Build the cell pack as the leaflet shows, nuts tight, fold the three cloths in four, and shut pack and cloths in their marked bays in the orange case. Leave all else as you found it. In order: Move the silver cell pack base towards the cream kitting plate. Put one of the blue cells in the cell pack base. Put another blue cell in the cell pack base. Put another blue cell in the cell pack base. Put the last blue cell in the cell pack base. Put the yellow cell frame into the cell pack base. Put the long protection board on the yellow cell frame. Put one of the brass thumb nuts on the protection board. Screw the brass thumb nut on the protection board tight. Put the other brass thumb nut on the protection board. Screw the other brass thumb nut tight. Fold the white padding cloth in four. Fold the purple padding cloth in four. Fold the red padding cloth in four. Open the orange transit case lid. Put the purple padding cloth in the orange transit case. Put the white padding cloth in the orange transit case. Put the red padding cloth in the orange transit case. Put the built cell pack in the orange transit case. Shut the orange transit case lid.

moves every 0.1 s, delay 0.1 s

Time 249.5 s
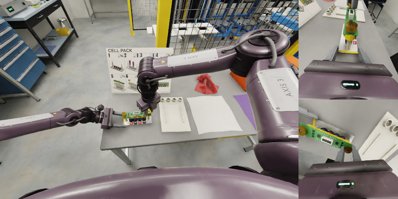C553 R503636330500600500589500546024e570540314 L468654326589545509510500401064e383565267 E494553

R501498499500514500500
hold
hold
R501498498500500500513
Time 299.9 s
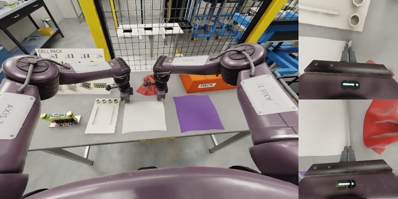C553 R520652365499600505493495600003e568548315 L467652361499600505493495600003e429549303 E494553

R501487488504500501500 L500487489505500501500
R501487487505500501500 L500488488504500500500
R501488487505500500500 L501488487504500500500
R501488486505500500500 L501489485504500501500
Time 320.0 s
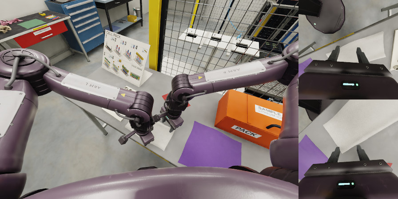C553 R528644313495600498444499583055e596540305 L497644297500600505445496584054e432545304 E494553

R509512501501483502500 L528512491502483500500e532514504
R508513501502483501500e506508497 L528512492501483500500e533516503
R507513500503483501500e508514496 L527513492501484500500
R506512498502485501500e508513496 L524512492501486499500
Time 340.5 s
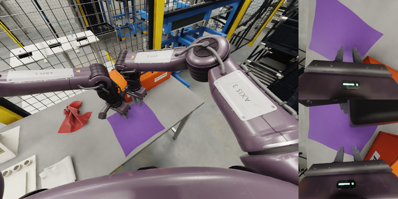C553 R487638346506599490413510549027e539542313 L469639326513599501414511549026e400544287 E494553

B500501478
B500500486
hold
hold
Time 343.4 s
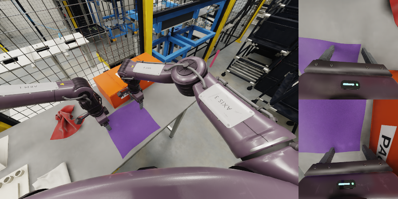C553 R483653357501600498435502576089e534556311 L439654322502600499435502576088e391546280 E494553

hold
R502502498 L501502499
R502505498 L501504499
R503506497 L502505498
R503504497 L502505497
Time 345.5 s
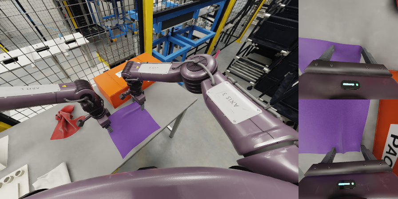C553 R484654355499600500435499576067e540555313 L441655320500600499435501576074e391547280 E494553

R496500504502500501471 L496499505501500501463e503498503
R497499504502500501500 L496499505e503498503
R497499504502500502490 L496499505501500501478e503499503
R497499504502500502490 L496499504
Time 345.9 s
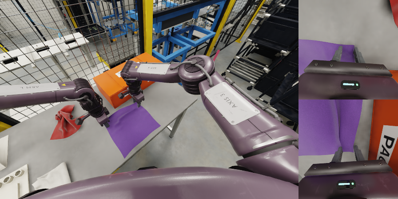C553 R482654357498600503435497576031e539555313 L439654322500600500435500576030e391546280 E494553

R497500503502500501494 L497499504
R499500501501500501500 L498500502501500500500
R500499499
L501499499
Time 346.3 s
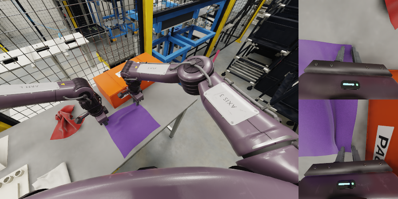C553 R481655359496600505435494576022e538556313 L437655324499600501435498576023e391546280 E494553

hold
hold
R502499499500500500503
R502500499502500501500
R501501499504500503500 L501500499
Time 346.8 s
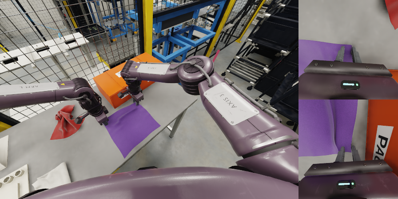C553 R481655359496600505435494575022e538556313 L437655324499600502435498576023e391546280 E494553

R501500499506500505500
R501500499507500506497 L502500498
R501499499505500505490 L501500499500500500496
R502500498502500503490
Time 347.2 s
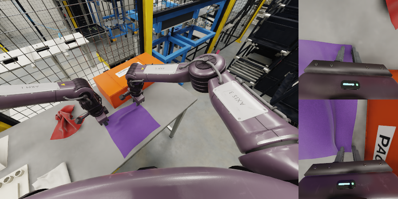C553 R481655359489598514435482574025e546555315 L437655324499600502435498576023e391546280 E494553

R502501498 L499500501500500500492
R502501498500500500500 L499499501
R502501498500500500495 L499499501500500501495
R502501497
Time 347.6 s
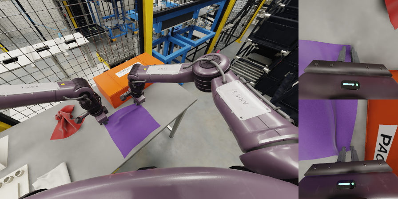C553 R481655359487598515436481574015e549555315 L437655325499600501435498576010e391546281 E494553

R503501496500500500493 L500499501
R504501496 L499499501
R504500496500500500495 L499499501500500500489
R504501496
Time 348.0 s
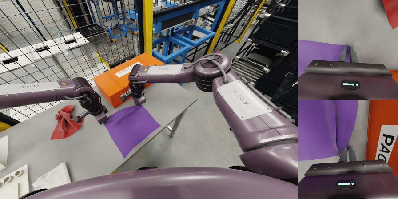C553 R482655358487598515436481574002e551555315 L436655325499600501435498576002e391546281 E494553

L500499500
hold
hold
hold
R503498497 L502498498
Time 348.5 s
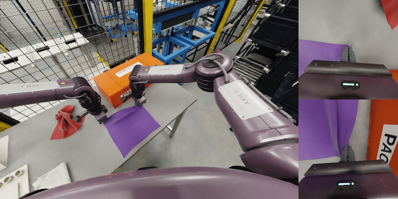C553 R482655357487598515436481574002e551555316 L436655326499600501435498576002e391546281 E494553

R504495495500499500500 L504495495501499500500
R506490493501498500500 L506491492502498501500
R508485490501498501500e512487502 L508487490502498502500
R510482488501499501500e515486500 L510484487502498502500
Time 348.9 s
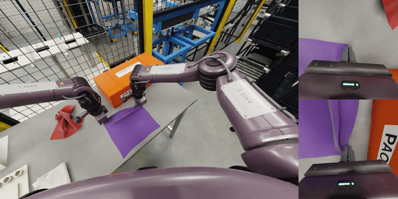C553 R484653355487598515435480573002e554554315 L437653324498600503434497575002e391546279 E494553

R512481486502499501500 L512482485502499502500
R513481485 L512482485502499502500
R513481485501499501500 L512483485502499502500
R512482485501499501500 L513484485503500503500
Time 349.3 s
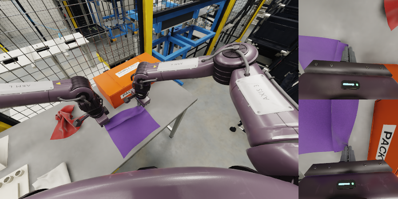C553 R488645350486597517434478572002e563547316 L441646318495600506432493573002e390543278 E494553

R513484484501500501500 L513485483503500503500e505490504
R515487482501500501500 L514486482502500502500
R515489481501500502500 L514488482502500503500
R516493481502500502500 L514491482503500503500
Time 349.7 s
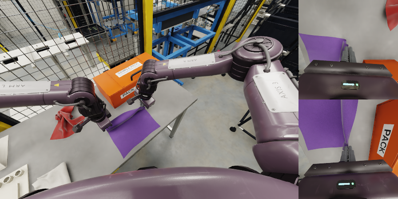C553 R494638342484597519434475571002e575543314 L448638310492599510432487572002e392538280 E494553

R517497480502500501500 L516493482503500503500
R516502480502500501500 L516497481503500503500e518491516
R516506480 L515501480503500503500e523487518
R515510481501500502500 L515504480503500503500e524493519
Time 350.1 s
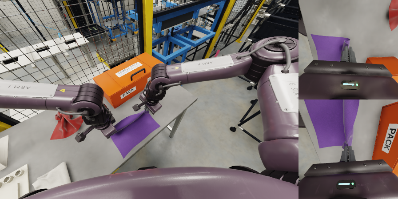C553 R500637335482596522435472570002e581543312 L453636304488598515433481572002e397536285 E494553

R514513482502500502500e515506495 L515507480503500503500e525501520
R514516482e513507497 L515510481503500503500e528505521
R513516483501500501500e512509495 L514512482503500502500e536503521
R512517484501500501500e512511495 L513513482502500502500e540501519
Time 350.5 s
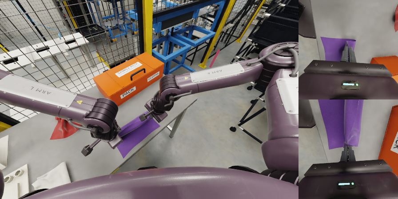C553 R506643327480595524435469570002e588545310 L459639295484597519434475571002e409535294 E494553

R512517486502500501500e511511495 L513514483502500503500e539507518
R510515488e509510496 L512515484503500502500e538514515
R507511490501500501500e506507497 L511516484503500502500e539511513
R504507494 L510515486502500502500e541506509
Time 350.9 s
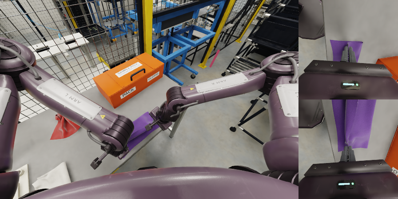C553 R511650321478594525436467569002e592550308 L465646288480595523435470570002e427539302 E494553

R502503497 L508513488502500502500e534507506
R500501498 L505509491
L503505494
L501502496
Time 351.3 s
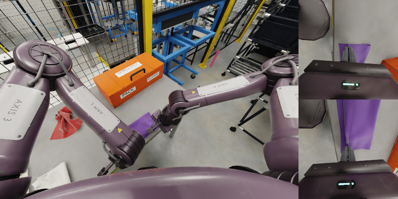C553 R512653319478594526436466569002e593551307 L468652283478594526436466569002e442542305 E494553

hold
hold
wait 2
L499500499
R498499499 L498500499
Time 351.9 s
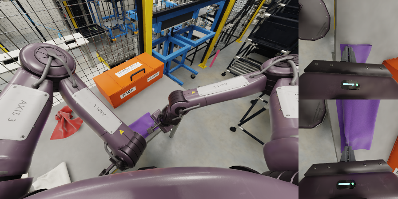C553 R512653319478594526436466569002e594551307 L469653283478594526436466569002e443543305 E494553

hold
hold
hold
R500499499501500501500 L500500499500501501500
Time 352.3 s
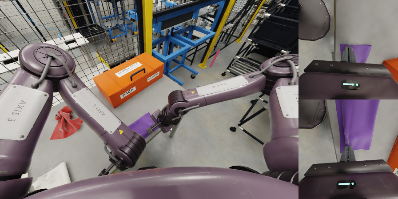C553 R512653319478594526436466569002e593551307 L469653283478594525436466569002e443543305 E494553

R501499499502500501500
R502499499503500502500 L501499498500502500500
R503499499504500503500 L501499497499503500500
R504499499504500503500 L501499497498503500500
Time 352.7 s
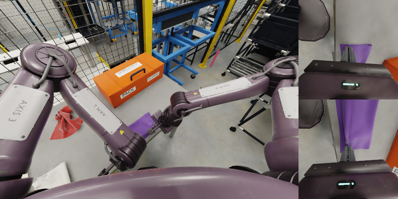C553 R513652319475593529437462568002e595551306 L469653282478594526438466571002e443543305 E494553

R504499499504500503510 L501499497498503500510
R504499499503500502507 L501499496498503500507
R503499498502500502514 L501499496498503499514
R503499497501500501500 L501499495497502499500
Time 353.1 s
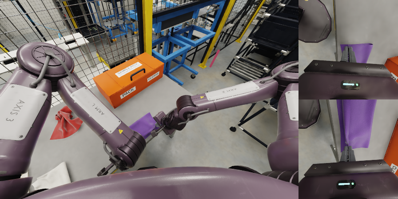C553 R514652319472590533439457566002e600553303 L470652282480595524441469575003e442543305 E494553

R502499496500500500515 L501500495497501499513
R502499496 L502500496498501498500
R503499495500500500516 L503499495497502497516
R503498494 L504499494496502497500
